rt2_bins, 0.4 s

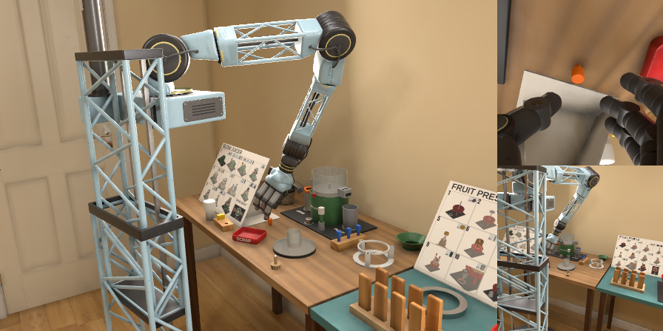R 520 64 83, -12 39 -91, -98 -18 5, 46, tips 0 -35 176, 30 56 182, 0 35 178, -30 45 178. Camera -668 -1169 707, 64 73 -25, 74 -67 -5

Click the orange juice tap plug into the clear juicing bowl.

0 129 129 120 127 128 123 177 128 128 128 128 122 126 128 128 128 128 128 128
